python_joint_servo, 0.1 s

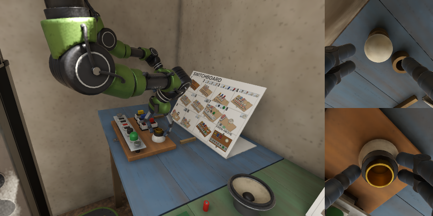R joints -16 0 85 36 -103 65, 392 -65 879, 0 0 -100, 69 -72 0, 43, tips 0 -31 145, 12 29 146, -12 30 146. L joints 19 28 55 40 -74 97, 635 340 926, 0 0 -100, 57 -82 0, 55, tips 0 37 146, 12 -35 146, -12 -36 147. Torso joints 806. Base. Camera 73 -599 1226, 49 79 -36, 85 -52 3
right.servo_j([-0.281, -0.004, 1.481, 0.626, -1.797, 1.132])
right.gripper.move(0.043)
right.move_thumb(0.000, -0.031, 0.145)
right.move_index(0.012, 0.029, 0.146)
right.move_middle(-0.012, 0.030, 0.146)
left.servo_j([0.332, 0.481, 0.957, 0.698, -1.287, 1.699])
left.gripper.move(0.055)
left.move_thumb(0.000, 0.037, 0.146)
left.move_index(0.012, -0.035, 0.146)
left.move_middle(-0.012, -0.036, 0.147)
torso.move(0.806)
base.move(0.000, 0.000, 0.000)

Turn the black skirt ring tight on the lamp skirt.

right.servo_j([-0.300, 0.027, 1.452, 0.570, -1.897, 0.986])
right.gripper.move(0.033)
right.move_thumb(0.000, -0.026, 0.145)
right.move_index(0.012, 0.025, 0.146)
right.move_middle(-0.012, 0.022, 0.147)
left.servo_j([0.332, 0.482, 0.956, 0.698, -1.287, 1.699])
left.move_middle(-0.012, -0.035, 0.147)
base.move(0.000, 0.000, 0.001)
